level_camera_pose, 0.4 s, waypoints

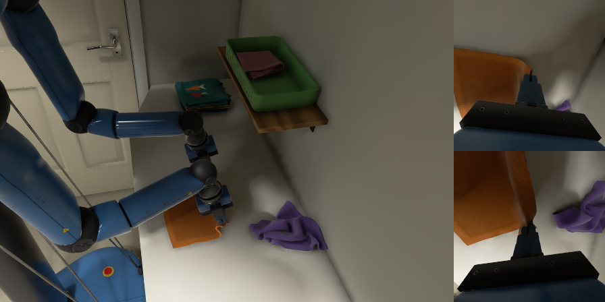R 44 874 604, 27 96 7, 93 -28 25, 3. L -5 854 799, 25 96 15, 93 -28 25, 3. Base. Camera 1759, 5 70 72, 100 -7 0
R511718401527596507593472525003 L499714450525596515593472525003 B500500500

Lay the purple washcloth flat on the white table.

R492718396548587513584450523003 L477714444546586520584450521000
